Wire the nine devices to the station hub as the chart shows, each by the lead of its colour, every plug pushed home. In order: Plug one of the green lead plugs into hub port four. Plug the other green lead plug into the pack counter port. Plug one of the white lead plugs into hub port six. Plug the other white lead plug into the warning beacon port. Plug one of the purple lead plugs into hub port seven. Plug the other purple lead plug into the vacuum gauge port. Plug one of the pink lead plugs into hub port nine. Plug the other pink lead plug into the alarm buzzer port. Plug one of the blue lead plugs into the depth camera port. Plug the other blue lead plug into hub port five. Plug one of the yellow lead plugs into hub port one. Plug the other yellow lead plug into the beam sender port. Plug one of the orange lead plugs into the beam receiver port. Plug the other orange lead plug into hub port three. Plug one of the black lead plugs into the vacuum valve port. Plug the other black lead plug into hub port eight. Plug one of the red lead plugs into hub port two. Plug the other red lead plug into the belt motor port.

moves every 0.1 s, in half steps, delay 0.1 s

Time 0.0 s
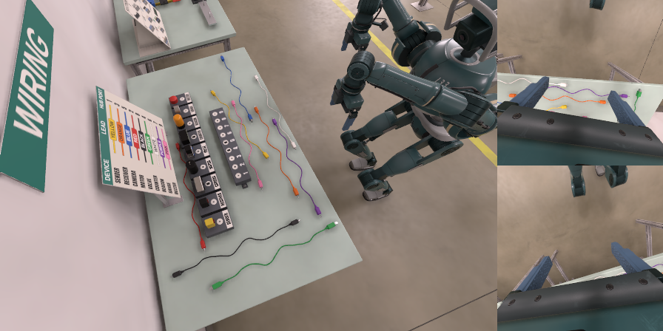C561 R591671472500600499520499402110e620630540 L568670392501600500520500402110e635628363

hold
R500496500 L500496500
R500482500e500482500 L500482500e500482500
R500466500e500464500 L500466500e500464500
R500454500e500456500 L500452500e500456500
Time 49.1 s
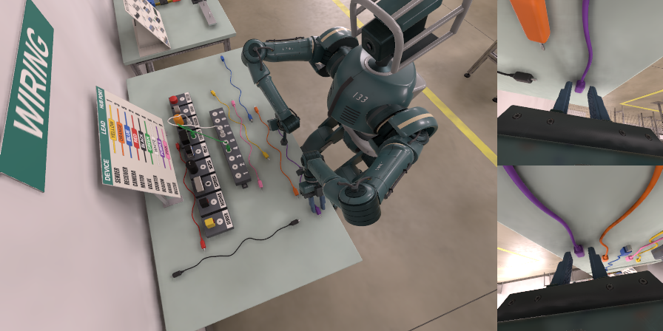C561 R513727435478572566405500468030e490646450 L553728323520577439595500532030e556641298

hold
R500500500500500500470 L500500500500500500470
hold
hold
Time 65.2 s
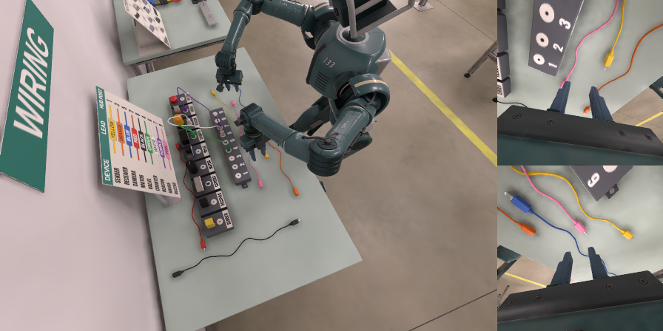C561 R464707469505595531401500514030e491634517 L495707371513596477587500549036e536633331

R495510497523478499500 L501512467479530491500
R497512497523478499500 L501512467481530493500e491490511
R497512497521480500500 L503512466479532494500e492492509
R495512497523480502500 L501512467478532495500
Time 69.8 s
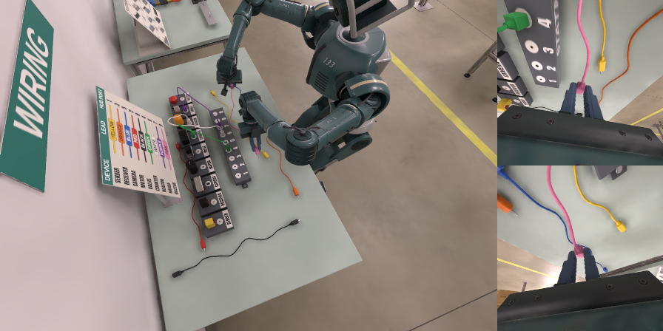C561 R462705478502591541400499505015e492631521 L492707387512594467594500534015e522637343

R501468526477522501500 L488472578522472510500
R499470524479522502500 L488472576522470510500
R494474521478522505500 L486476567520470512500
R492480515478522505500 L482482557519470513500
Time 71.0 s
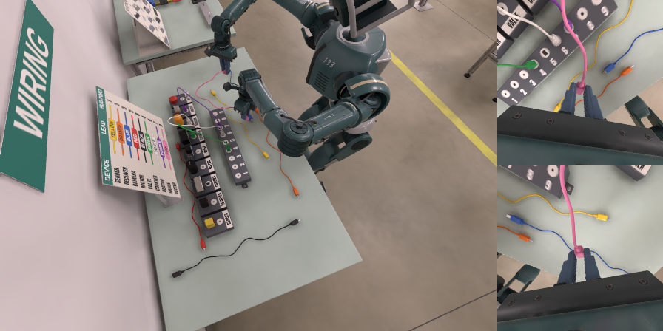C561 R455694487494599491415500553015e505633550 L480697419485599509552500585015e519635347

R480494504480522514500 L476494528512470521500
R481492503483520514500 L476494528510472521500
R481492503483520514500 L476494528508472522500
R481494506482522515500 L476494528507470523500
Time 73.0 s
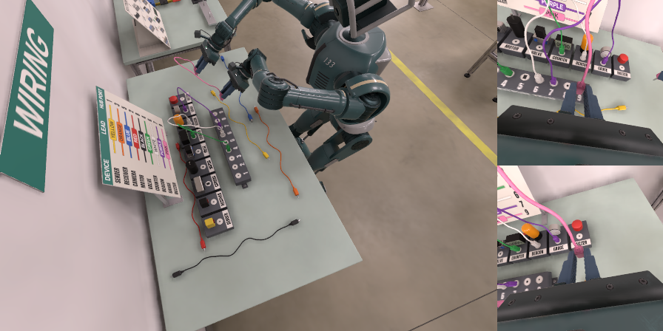C561 R416689482432569475466500594015e502639548 L452693443428564473465500594015e506635388

R419550469 L465536498
R428560474 L462544495
R445558478 L466544494
R461546485 L474536494
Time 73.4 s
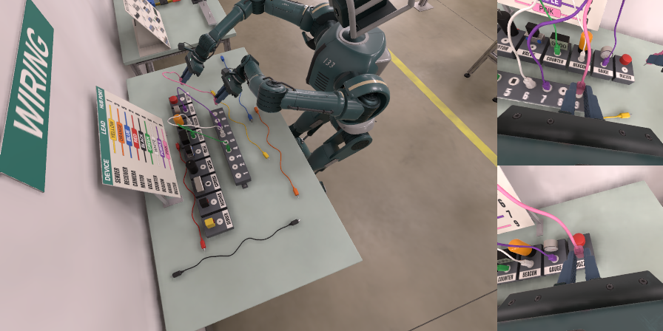C561 R400700476432569475466500594015e493647534 L445702442428565473465500594015e504642390

R481526493 L486520496
hold
hold
hold
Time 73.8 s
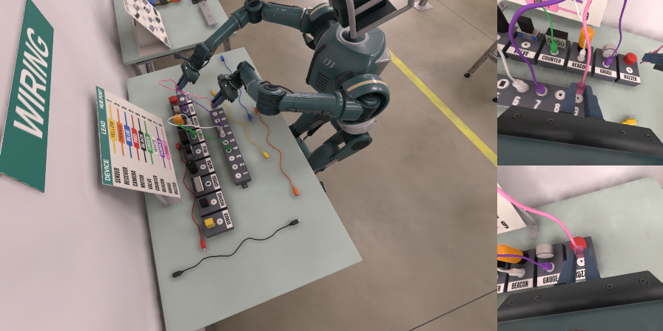C561 R396705474432569475466500594015e492649531 L442705442428564473465500594015e504643390

hold
hold
hold
hold
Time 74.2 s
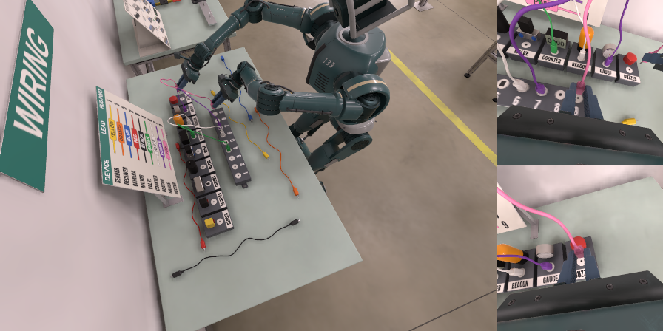C561 R396705474432569475466500594015e492649531 L442705442428564473465500594015e504643390

R500510497 L498510504498500501500
R502522496 L498520507498500504500
R505532493500500497500 L498530507498500504500
R505532493e497506490 L498532507497500503500
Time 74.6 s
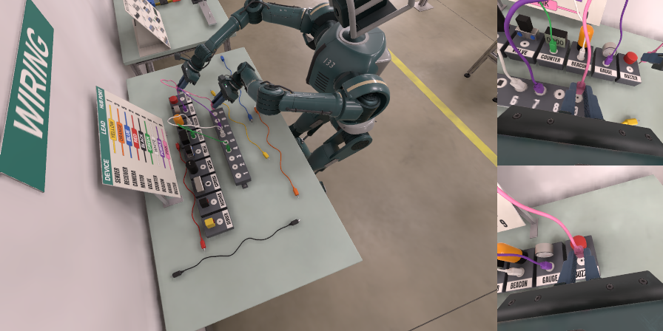C561 R396708474432569475466500594015e492651530 L442708442427563473465500594015e504646392

R503526495 L500528506
R500520497 L500520503
R500518500 L500518503
R500516500 L498516501
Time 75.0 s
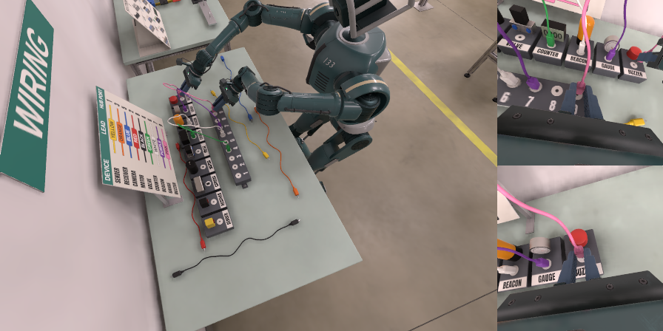C561 R397714473433570475466500594015e491653529 L441714443427562472465501594015e503649394

R500518500 L500516500
R500524500502500499500 L500524500e500508506
R500528500 L500532500e500512506
R500528500 L498528501e501510502
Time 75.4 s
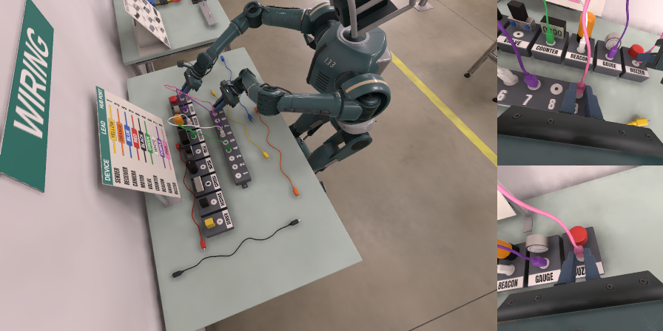C561 R397716473432569475466500594015e491654528 L442716443426561471465501594015e503650396

R500532500 L497530500
R498534501 L497530500
L497526500502502496500
R500526500
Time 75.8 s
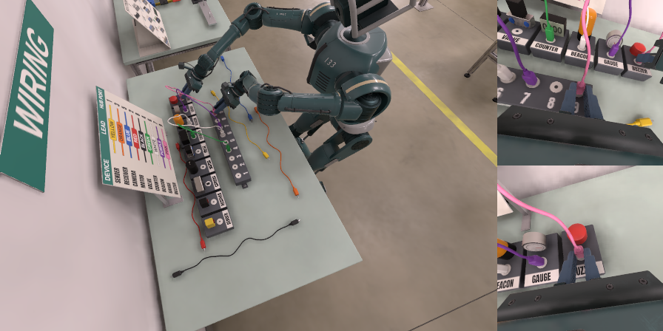C561 R397718473431568475466500594015e491655528 L442718443425559471465501594015e503651396

hold
hold
R498516501 L497516500
R498506501 L497506500
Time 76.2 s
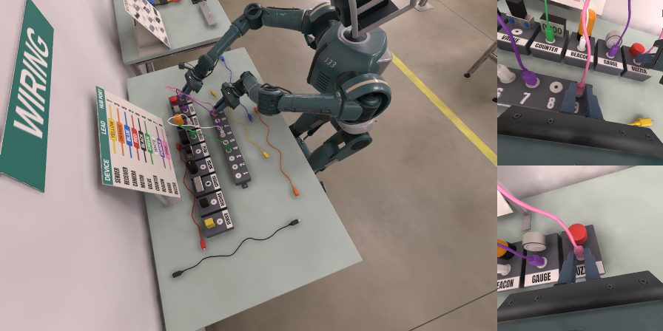C561 R397718473432569475466500594015e491655528 L442718443425559472465501594015e503651396

R498502501 L497502500
R500502500500500497515 L497500500502500496515
hold
R500500500
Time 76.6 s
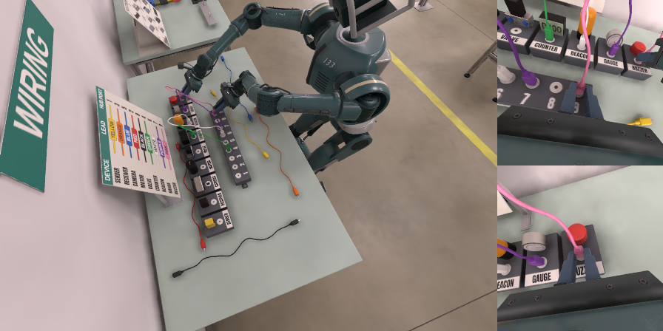C561 R397718473433570475466500594020e491655528 L441718443426561472466501594024e503651395

hold
R501496502 L504498502
R516482507 L518486506
R534464513 L536470512
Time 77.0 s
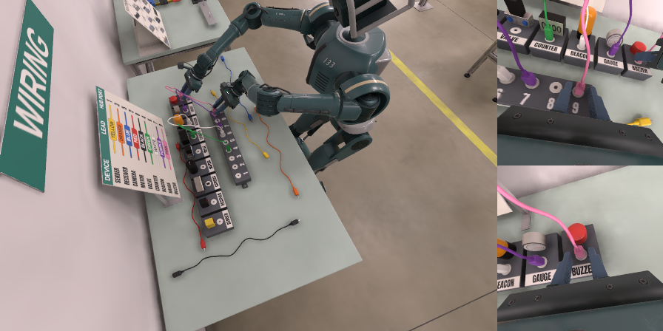C561 R398716473433570475466500594030e491654530 L443716444426562472466501594030e503650395

R554444520 L551456514
R566434525 L558450516
R576434530e541454570 L554452512
R581442531 L545460507
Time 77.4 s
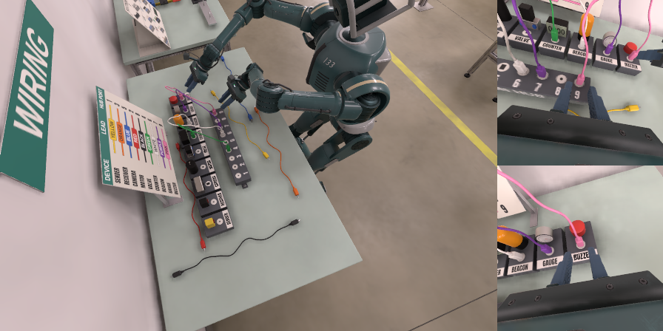C561 R410704478433570475466500594030e499645544 L453708447426562473466501594030e504643394

R588456533 L534468503
R595466535 L528474500
R591476533502496496500 L526476491502504496500
R583484527504492492500e551490548 L532482479504508489500
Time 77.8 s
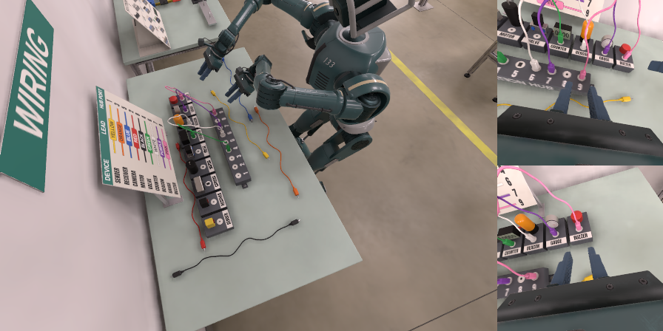C561 R429695485433570475465500594030e511642559 L461700447426562473466501594030e505639391

R574492519507486486500 L540486464506514482500e510472434
R567500517509480482500 L549490453506520476500
R561504514510476478500 L554490446506522474500
R560506512512476477500 L556492442505524472500
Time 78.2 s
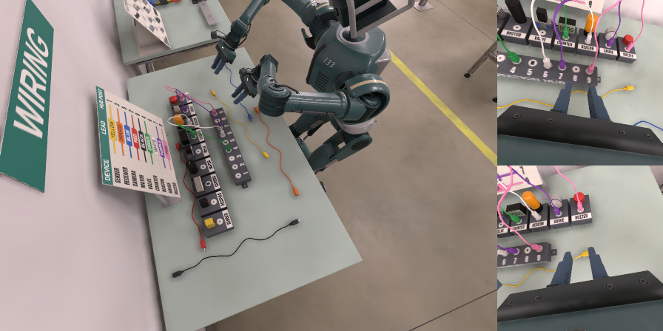C561 R445694489443577471455500589030e519640566 L470697439434573484478501598030e508633374

R559506511512476480500 L556492442504524471500
R556504510511476483500 L554492446502522472500
R546504508511480485500 L545492454502518475500
R535504507509486489500 L534496466502514480500
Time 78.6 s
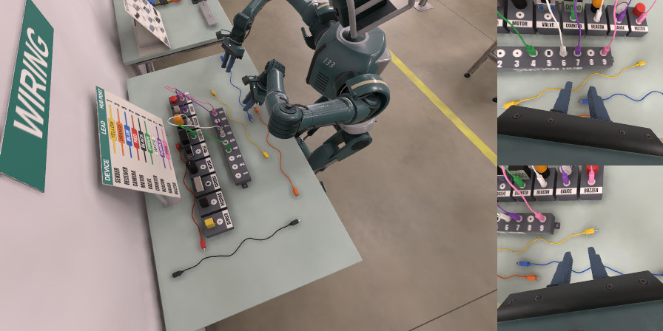C561 R457695491460587470440500580030e523640568 L482695427448586497495500600030e516632354

R519502504505492493500 L519498482499508490500
hold
hold
hold
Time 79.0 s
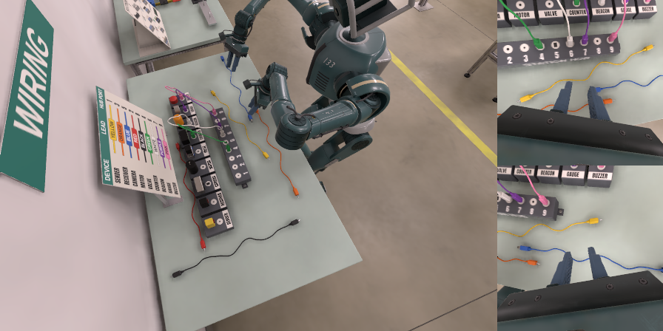C561 R461695492465589471435500576030e523640569 L486695424454589500500500600030e518632351

hold
hold
B501498495
B503491481
B505483463
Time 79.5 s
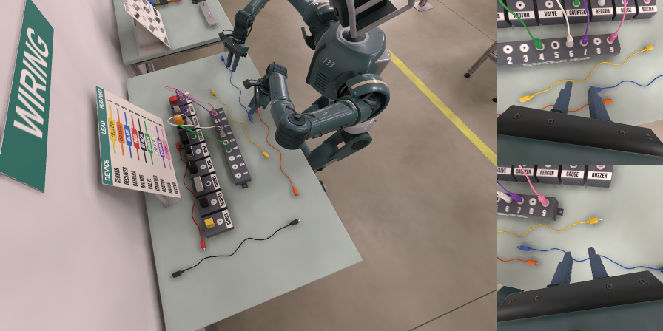C561 R461695495465589472437500578030e525640571 L485695427454589501502500600030e515632354

B506477451
B506477450
B505481460
B503489477
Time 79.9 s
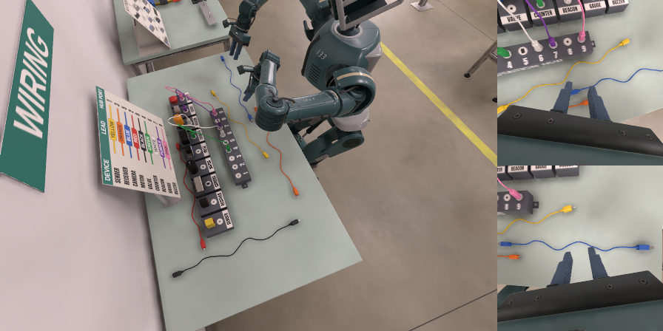C561 R465695522461589477449500586030e539640588 L479695451455589507516500599030e499632374

hold
hold
hold
hold
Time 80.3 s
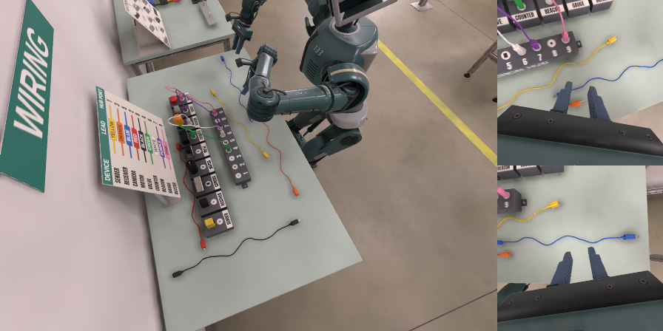C561 R466695524461589477450500586030e540640589 L479695452455589508517500599030e498632375

hold
hold
hold
R497502505503494495500 L502504499498504494500
R491506511505486490500 L502506496498510488500
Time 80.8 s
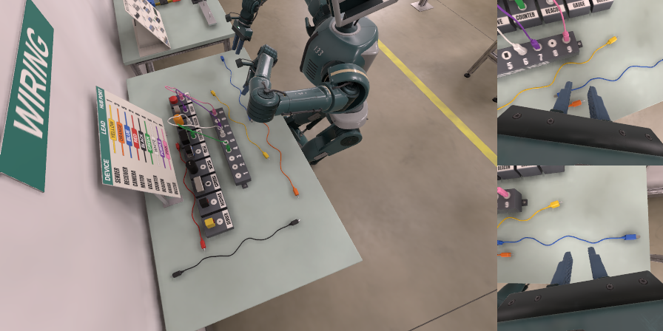C561 R466695524461589477449500586030e540640588 L479695452455589508517500598030e497633375

R486510514510480487500 L502510493496516483500
R486512520513476484500 L502512493495520478500
R484512521514472483500 L505512493493520477500
R483514520517472483500 L505512493493520477500
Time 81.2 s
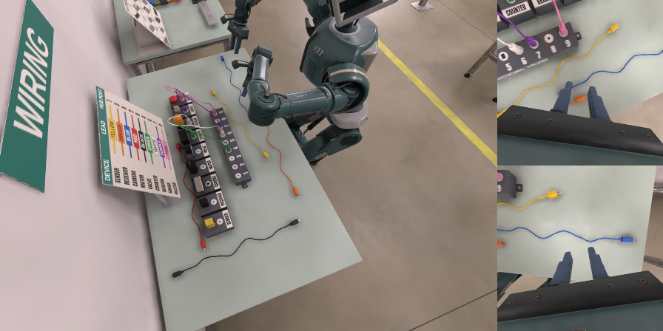C561 R463697528475595479436500577030e534639585 L479697451469595509530500596030e498635372

R483512520517472483500 L504514492491520477500
R484512521517472483500 L504514492489522478500
R484512521520472486500 L506514492489522478500
R483512520521472488500 L505514493489520478500
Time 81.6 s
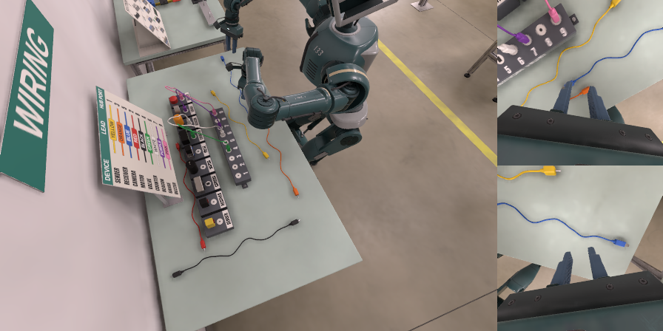C561 R459700533493599490419500559030e525637579 L481700449490599505546500589030e497638373

R483512520521472488500 L505514493486520478500
R484514521521472488500 L505514493485522479500
R484514521521474490500 L505514493486522480500
R484512521522472492500e471490469 L505514490486520480500
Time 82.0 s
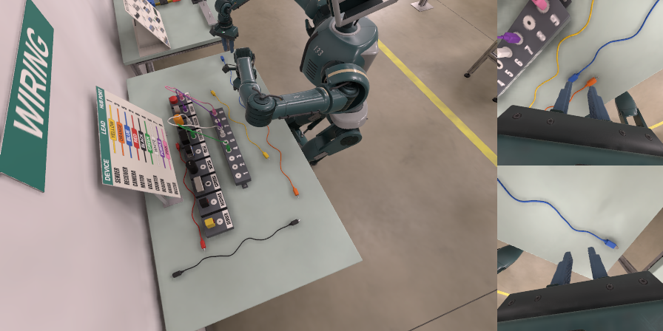C561 R456703537502600503410500543030e517637573 L481703448504600497559500581030e495640378

R483512520523472493500 L506514492483520480500
R481512521523472493500 L505514493482520481500
R484514521523472493500 L503514495483520483500
R484512521523472496500 L505514493481522484500
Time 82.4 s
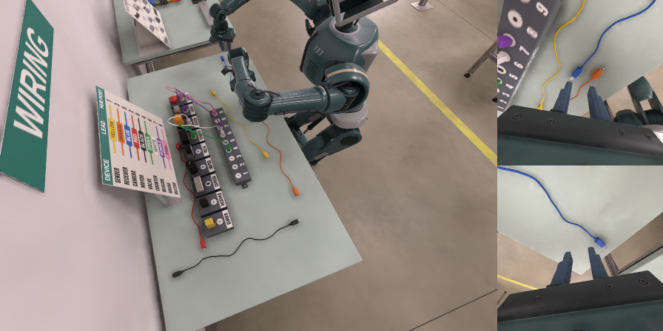C561 R452706542505597523402500521030e512636566 L483706446519596481572500570030e492642386

R484512521524472498500 L506514492480522483500
R484514521523472499500 L506512492479520484500
R484514519523472499500 L505514493480520486500
R486512520524472501500 L505514493481522487500e494498549
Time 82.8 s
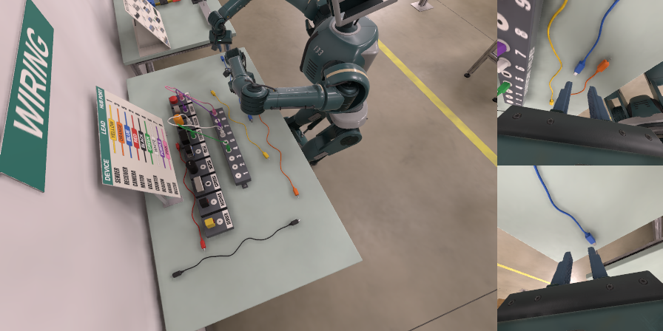C561 R448709547500592540400500499030e509636562 L484709445526589463582500557030e490644395

R486512520524472503500 L505514493480522488500e498482554
R483512520522472505500 L506512495477522488500e501482557
R483512520522472505500e497514503 L506512495477520488500e504486560
R484512519522474505500e501518507 L505514493479520491500e504490554
